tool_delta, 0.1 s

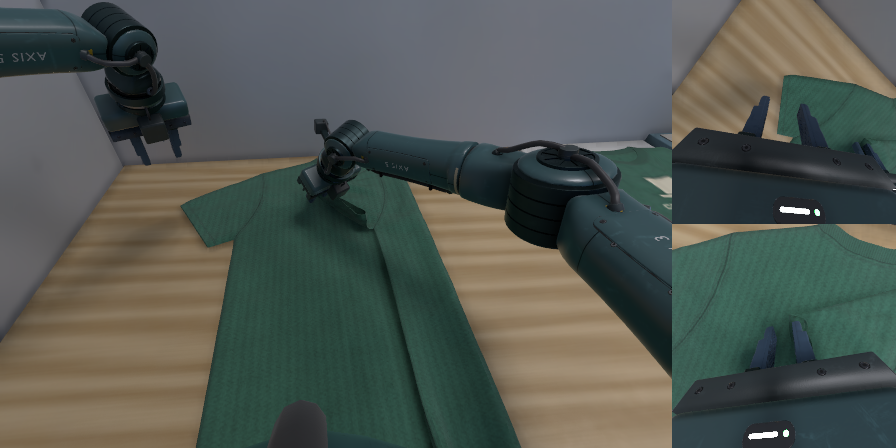R -40 434 581, -29 83 48, 81 -5 58, 24. L -302 292 507, -23 91 34, 84 1 54, 40. Base. Head -5 42. Camera 461, 0 67 74, 100 0 0

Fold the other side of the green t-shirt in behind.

R500486499502501500502 L500500500 B500500500
